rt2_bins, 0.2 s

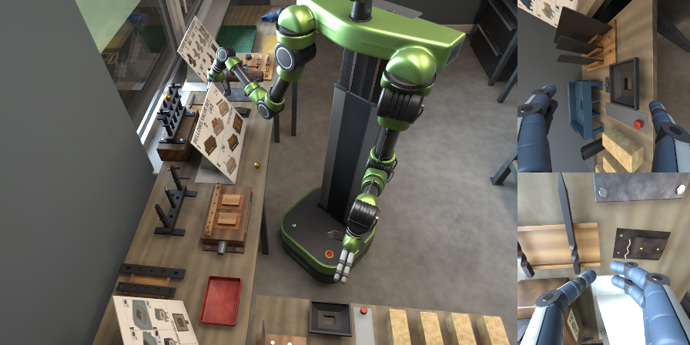R 140 -710 113, 9 12 -99, -68 73 3, 20, tips 0 -19 145, 12 18 146, -12 18 146. L 469 358 94, 78 28 -56, -50 -27 -83, 126, tips 0 75 145, 12 -74 147, -12 -74 147. Base. Camera 942 551 1214, -40 -50 -77, -73 68 -6

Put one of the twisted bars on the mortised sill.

0 133 105 116 134 118 124 215 128 128 128 128 128 128 128 128 128 128 128 128 128 128 128 0 128 128 128 128 128 128 128 128 128 128 128 128
